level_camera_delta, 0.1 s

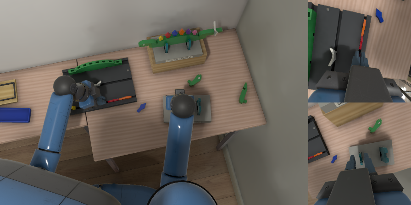R 97 1231 419, -1 92 40, 100 0 1, 28. L -195 1292 437, 41 91 9, 21 0 -98, 6. Base. Camera 1336, 1 95 32, 100 -1 0

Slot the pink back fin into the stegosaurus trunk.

R500500500 L500491500500500500494 B500500500
